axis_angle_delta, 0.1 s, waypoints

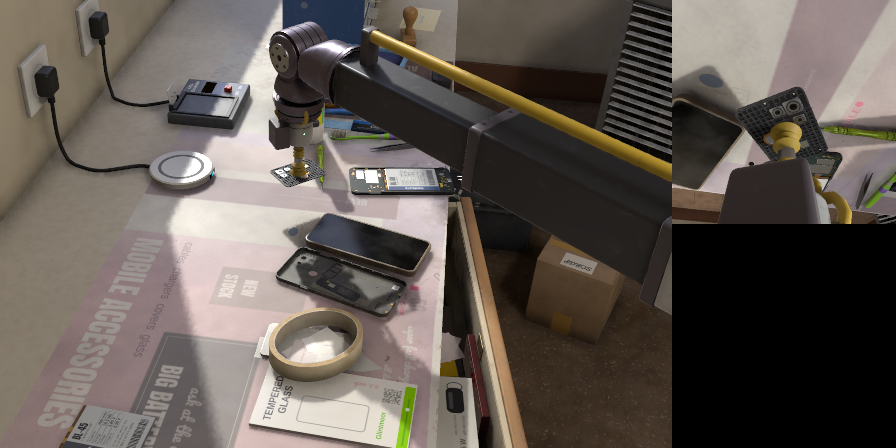R 945 81 55, 0 0 -100, 97 -23 0, 0. Camera 70 709 733, 63 -51 -58, -61 -79 3

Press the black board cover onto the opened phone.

position: -0.1 -1.2 -0.1; rotation: -0.01 0.01 1.00 6.8
